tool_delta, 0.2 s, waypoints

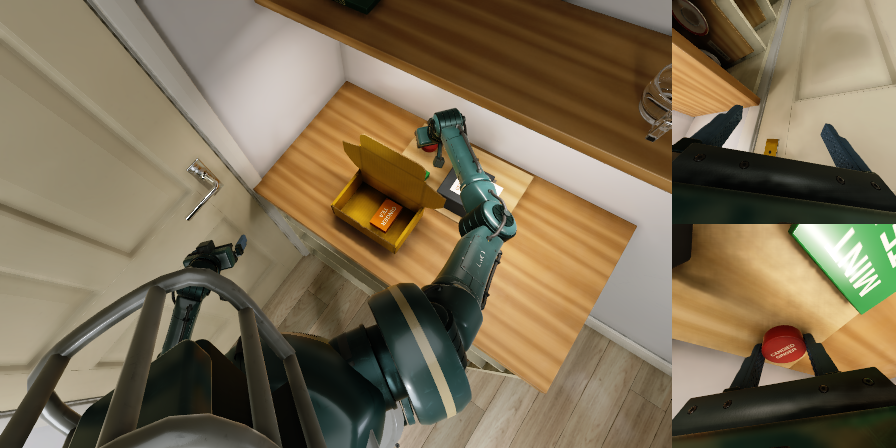R 165 924 603, -5 93 36, -99 0 -15, 55. L -420 828 269, -14 76 64, -98 0 -22, 110. Base. Camera 953, -13 93 35, 99 13 0

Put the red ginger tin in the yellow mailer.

R492499451490499501495 B500500500
